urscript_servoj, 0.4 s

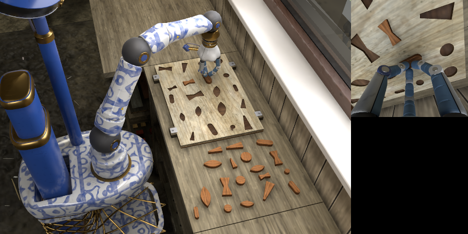R joints -35 27 -13 73 6 81 -13, 512 223 851, -1 0 -100, 82 58 -1, 7, tips 0 -9 147, 11 6 147, -11 6 147. Torso joints 273. Base. Camera 90 -921 1943, 16 64 -75, 97 -25 0
servoj([-0.6034, 0.4642, -0.2240, 1.2798, 0.1070, 1.4156, -0.2285])
rq_move(242)
set_thumb([0.000, -0.009, 0.147])
set_index([0.011, 0.006, 0.147])
set_middle([-0.011, 0.006, 0.147])
set_torso([0.273])
set_base([0.000, 0.000, 0.0000])

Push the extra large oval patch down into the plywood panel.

servoj([-0.6034, 0.4703, -0.2219, 1.3051, 0.1074, 1.3854, -0.2291])
rq_move(255)
set_thumb([0.000, -0.004, 0.147])
set_index([0.004, 0.002, 0.147])
set_middle([-0.004, 0.002, 0.147])
